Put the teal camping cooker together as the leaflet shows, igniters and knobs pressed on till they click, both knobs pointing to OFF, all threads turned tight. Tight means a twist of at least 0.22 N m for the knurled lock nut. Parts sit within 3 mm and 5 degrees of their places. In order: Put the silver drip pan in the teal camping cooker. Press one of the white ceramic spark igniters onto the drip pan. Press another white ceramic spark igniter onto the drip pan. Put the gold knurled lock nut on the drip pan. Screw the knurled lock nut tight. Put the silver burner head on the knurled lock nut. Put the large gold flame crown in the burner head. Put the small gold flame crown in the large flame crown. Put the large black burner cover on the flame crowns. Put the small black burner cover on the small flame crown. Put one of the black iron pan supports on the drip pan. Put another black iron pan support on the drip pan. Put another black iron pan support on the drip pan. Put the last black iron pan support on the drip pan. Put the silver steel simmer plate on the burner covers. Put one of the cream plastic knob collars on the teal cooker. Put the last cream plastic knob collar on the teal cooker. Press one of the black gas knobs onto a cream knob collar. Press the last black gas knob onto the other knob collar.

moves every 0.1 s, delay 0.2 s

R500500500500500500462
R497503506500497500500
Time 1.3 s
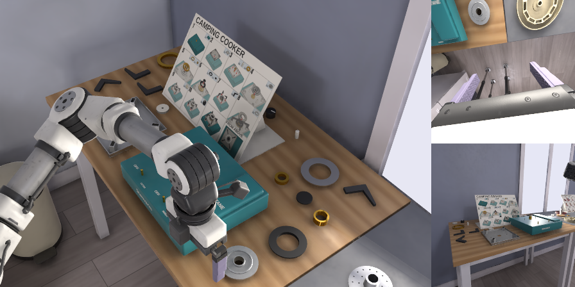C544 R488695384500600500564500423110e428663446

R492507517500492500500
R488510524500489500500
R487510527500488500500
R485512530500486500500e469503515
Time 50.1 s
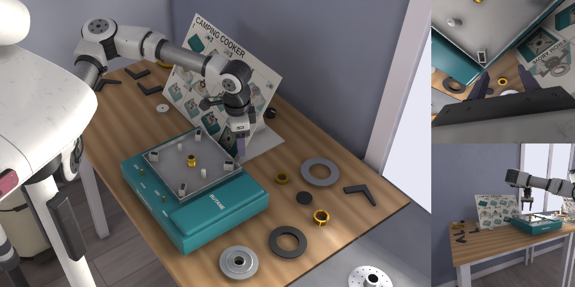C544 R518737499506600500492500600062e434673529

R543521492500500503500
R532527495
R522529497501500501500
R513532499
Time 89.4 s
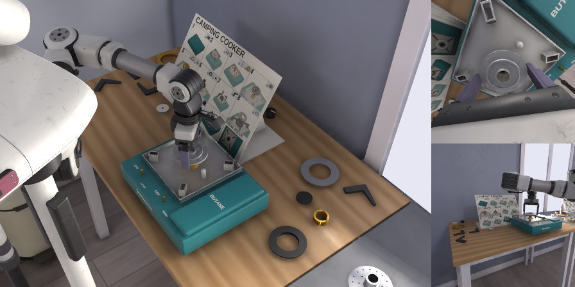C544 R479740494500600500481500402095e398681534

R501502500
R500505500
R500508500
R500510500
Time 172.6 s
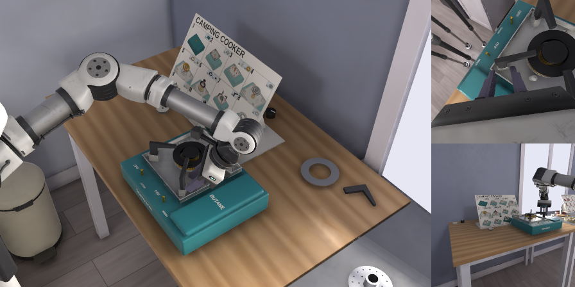C544 R481738467444582509517501599031e430670489

R504501500497500484500
R504501499497500484500
R503501499497500487500
R502501499497500491500
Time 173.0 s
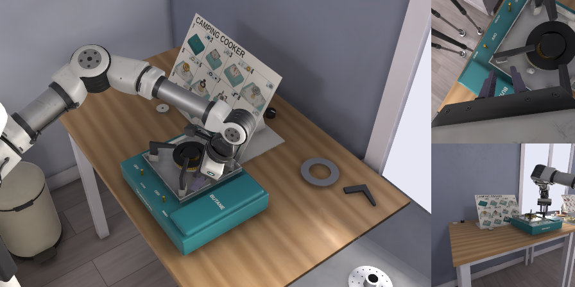C544 R483738467458591506517501599031e425668493

R501501500499500495500
R501500500
hold
hold
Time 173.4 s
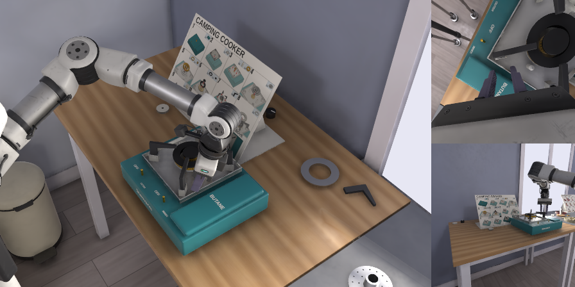C544 R484739467472596504517501599031e419666497

hold
hold
R499501501
hold
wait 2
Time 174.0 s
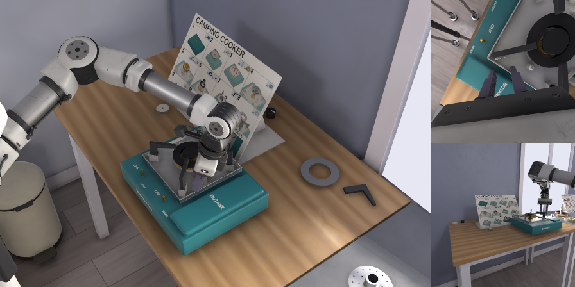C544 R484739467472596504517501599031e419666498

B503497496
B509490484
B517480467
B523471454
B526467448
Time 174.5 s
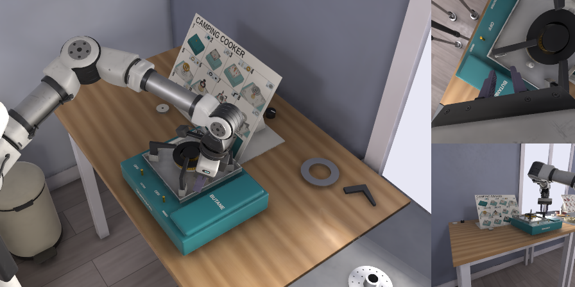C544 R489738464472596505520501598031e429666496

B525468450
B521475460
B513485476
hold
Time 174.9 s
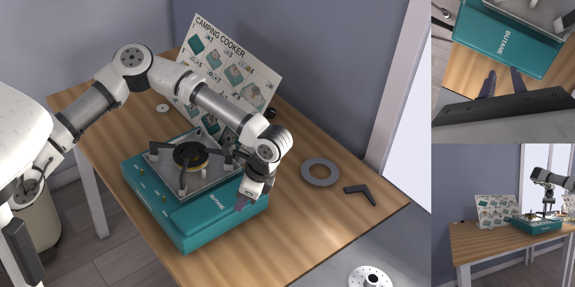C544 R517739446473596509534501594031e461666487

hold
hold
hold
hold
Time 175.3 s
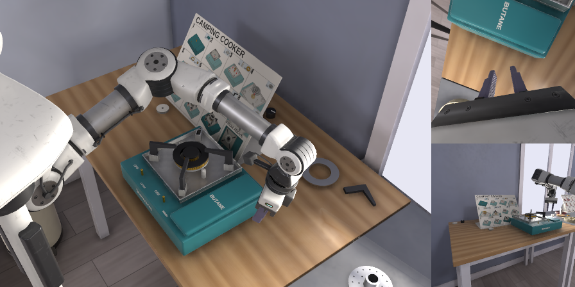C544 R522738443473596510536501593031e464666486

hold
hold
R510502505499498496509
R522505510497496492500
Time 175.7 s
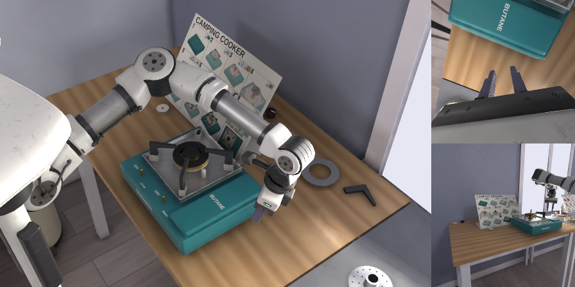C544 R522739443473596510536501593031e464666486

R533508517496493489500
R539511521495491487500
R543513524496491485500
R545512525496491483500
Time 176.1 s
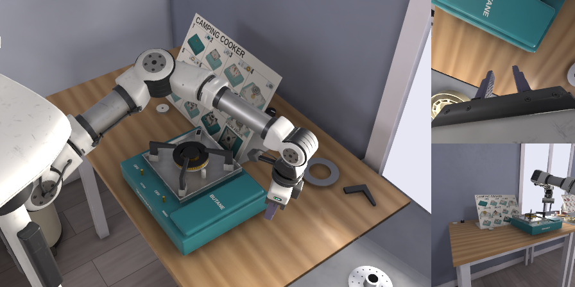C544 R534742449486599503527501596040e463669488

R545512525497490483500
R546512526497490483500
R546512526498490483500
R546511526498490483500
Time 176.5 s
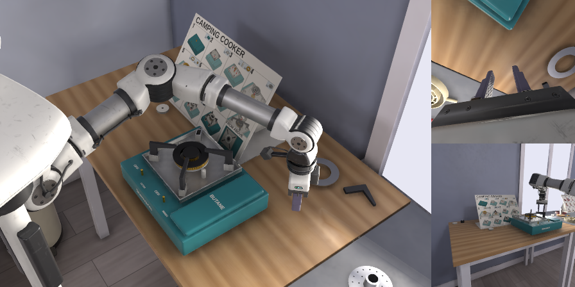C544 R552747460509600498514500599040e463675490

R546511526499490483500
R546511527500490483500
R546511527501490482500
R545511526501490482500
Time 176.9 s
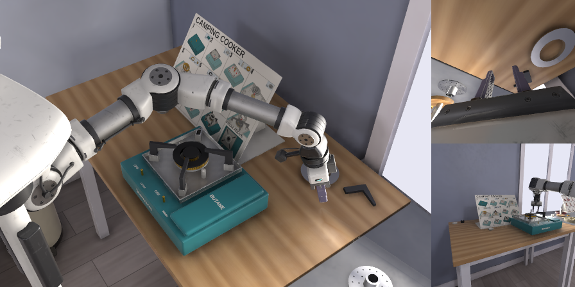C544 R569751470529596499501500600040e465680490

R543512526501490483500
R540513524502491485500
R531515518502493488500
R521514512501496492500
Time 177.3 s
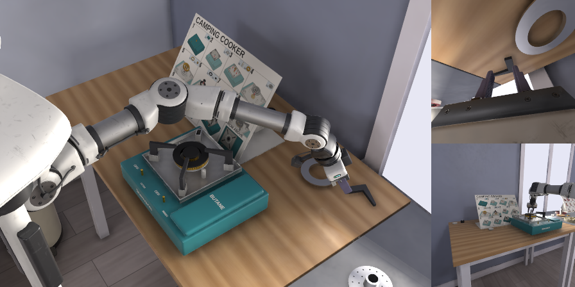C544 R589756483552585508485500599040e470690486

R511509507501498495500
hold
hold
hold
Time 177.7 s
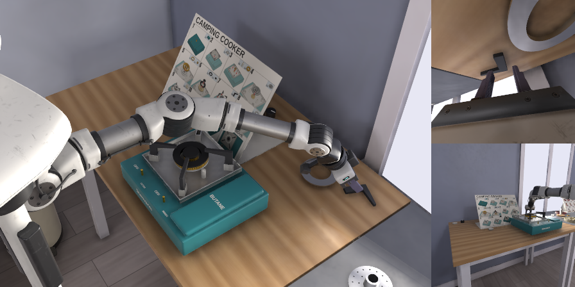C544 R594760486558581511481500598040e472695483

hold
hold
R500500499
hold
R500499499
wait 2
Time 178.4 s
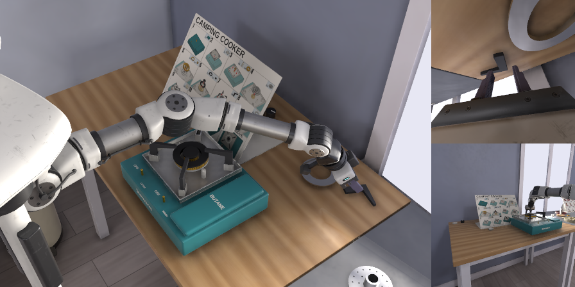C544 R594760486558581511481500598040e472694483

hold
R500507500
R500513500
R500516500
R500514501
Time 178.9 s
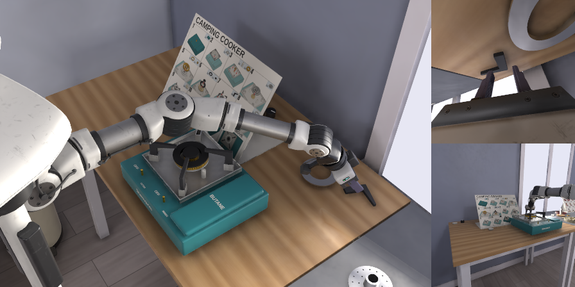C544 R594761486558581511481500598040e472696483

R500509500
R500503500
hold
R500502500500500501500
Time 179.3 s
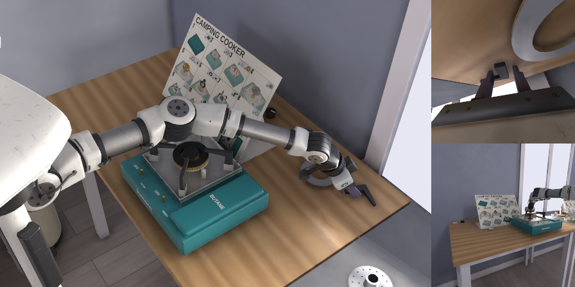C544 R594766486558581511481500598040e473698482

R500502500500500501460
hold
hold
hold
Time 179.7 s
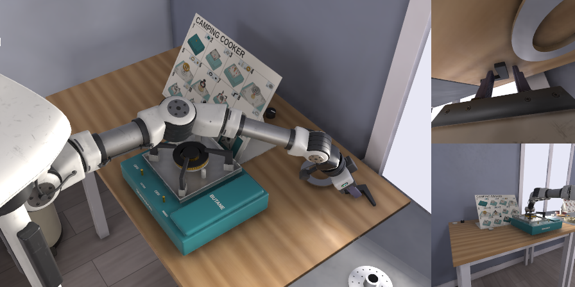C544 R594766486558581511481500598040e473698482

hold
hold
hold
hold
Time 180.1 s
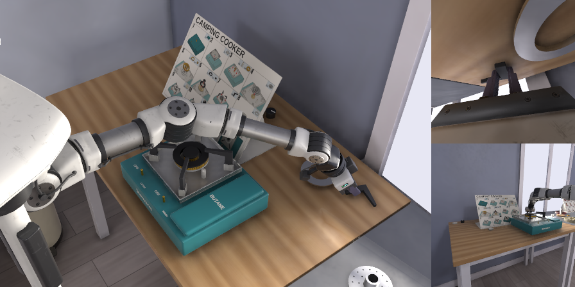C544 R594766486558581511481500598019e473698482

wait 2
R498492500500499500500
R494484498500498500500
R485482491500496499500
R474488485500494500500
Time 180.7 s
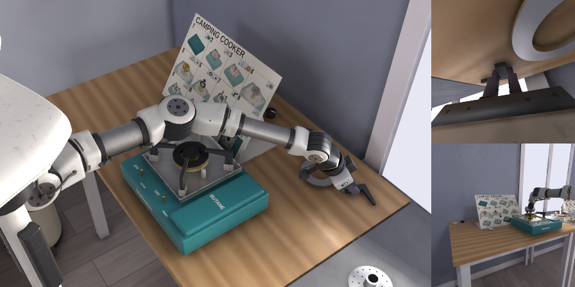C544 R594764486557581511480500598019e472697482

R464494480500491500500
R456496477500489500500e483468516
R452497474500489500500e483469513
R451497473499488500500e487476509
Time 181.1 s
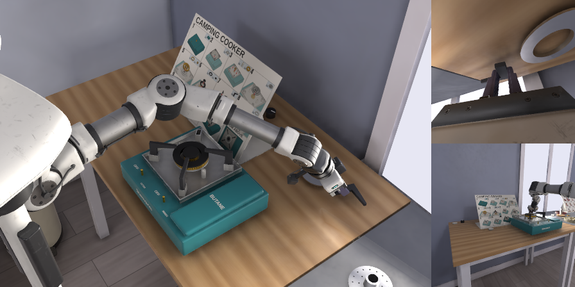C544 R582760479556581518470500596019e467687489

R451499473499488500500e488481507
R451499473500488500500e491483504
R450499472500488501500e494486502
R451499472500488501500e497489500
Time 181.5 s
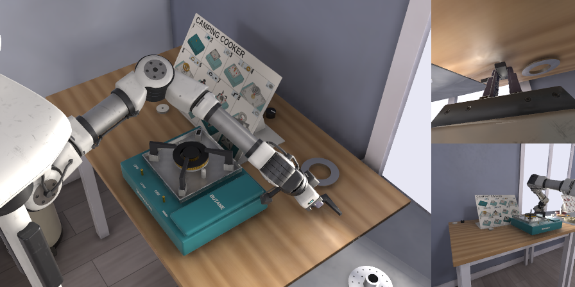C544 R559759467552581528453500588019e459675494

R453501474500488500500e499494499
R457503476500489500500e502497497
R466507481500491500500e504500496
R477509486500494500500
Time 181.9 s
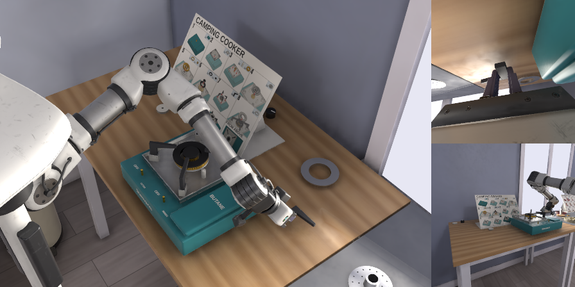C544 R540760456547581536439500579019e458672494

R488507493
hold
hold
hold
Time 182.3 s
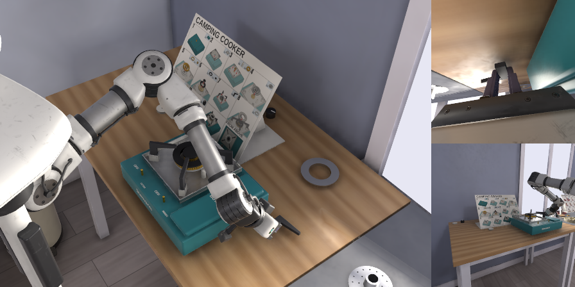C544 R533762452545581538435500576019e460672493

R500503499
R500507499
R501509499500499500500
R501508500
hold
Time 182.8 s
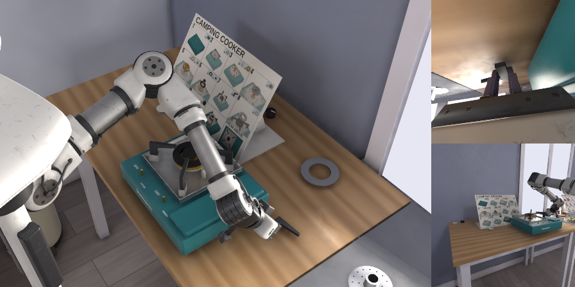C544 R533764452544581538435500576019e460674493

R500502500500500500521
hold
hold
hold
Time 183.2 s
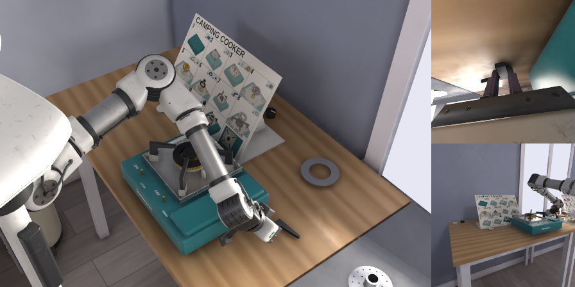C544 R534766452544581539434500575019e461675492

hold
hold
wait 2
R499490500499500501500
R499482500498500502500
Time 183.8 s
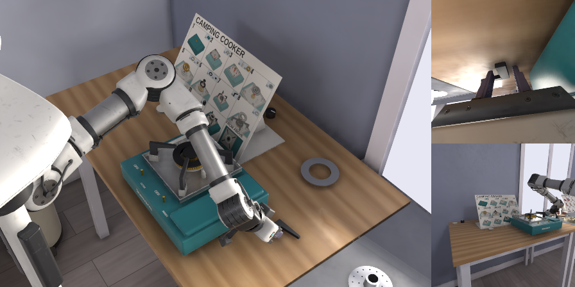C544 R534766452544581539434500575040e461675492

R498484499496500504500
R498492498494500507500
R496497498492500510500
R495498497490500513500
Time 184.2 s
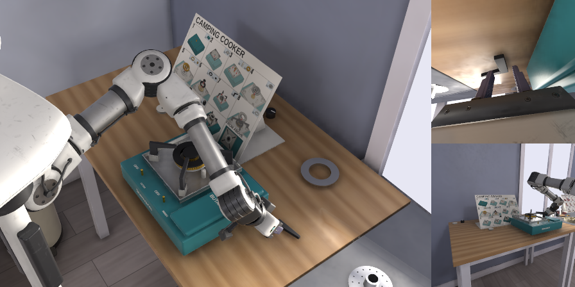C544 R533761451541584535434500575040e458672494

R494499496488500515500
R494500496487500515500
R493500496487500515500
R493500495487500515500
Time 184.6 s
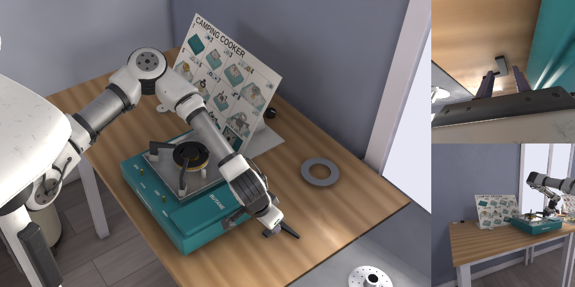C544 R531760450527594523434500575040e457673496

R493499496488500516500
R493499496488500516500
R493499496487500515500
R493499495487500515500
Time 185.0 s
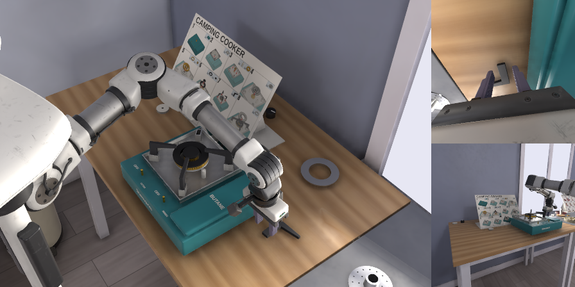C544 R528760448506600505434500576040e456678498

R493498496488500516500
R493497495488500516500
R493497495487500515500
R493497496487500515500
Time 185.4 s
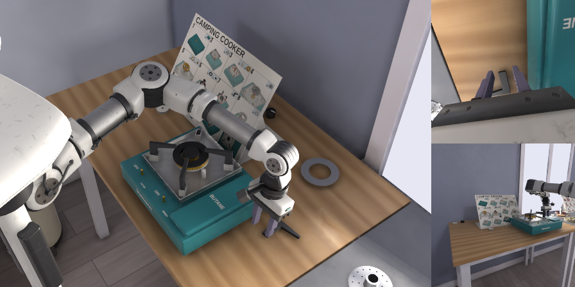C544 R525759446481597484435500576040e459686497

R493497496488500515500
R494497496489500514500
R495497497491499511500
R496498498493500509500
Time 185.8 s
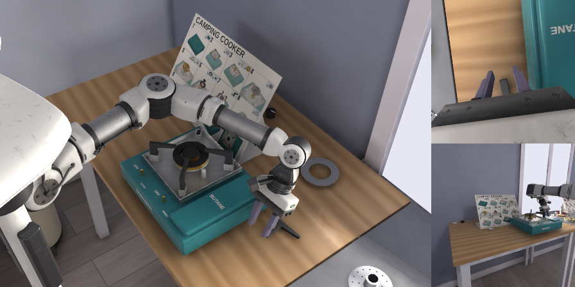C544 R523757444462586467435500576040e462693494

R498498499496500505500
hold
R500500500
hold
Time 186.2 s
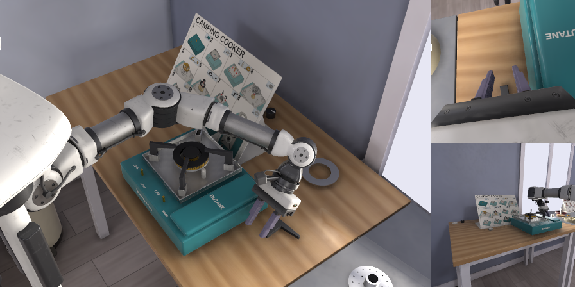C544 R521756443454579459434500576040e464696493

hold
hold
B504499500
B515494500
B529489500
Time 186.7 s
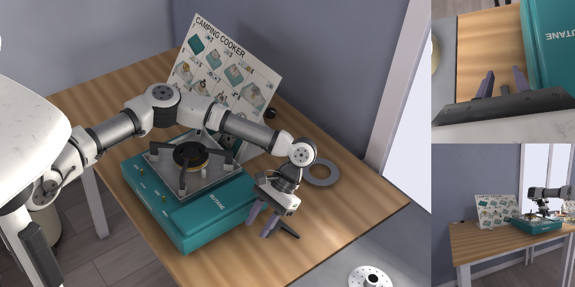C544 R521756443454579459434500576040e464696493

B537486500
B533488500
B519493500
hold
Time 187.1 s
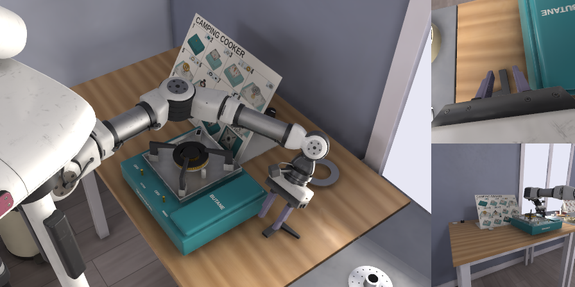C544 R533757452454579459434500575040e475696501

hold
hold
hold
hold
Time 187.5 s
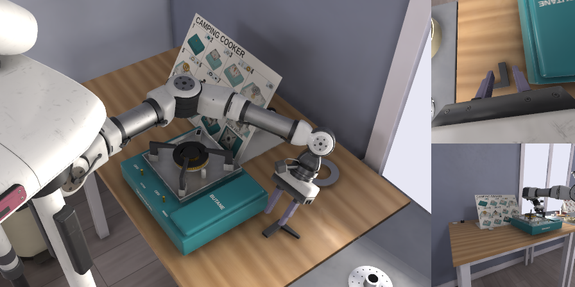C544 R534756452454579459434500576040e476696502

hold
R500506499
R500514498
R500519497
R500518497
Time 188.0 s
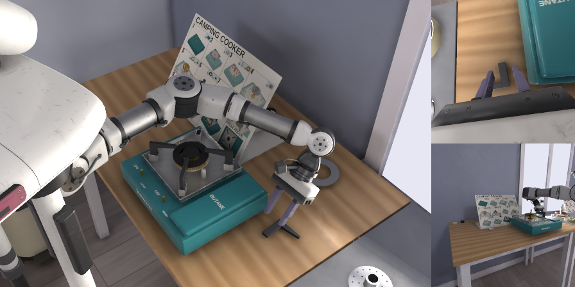C544 R534758452454579460434500576040e476698501

R499515498
R500511500
R500506500
R500502500500501500500
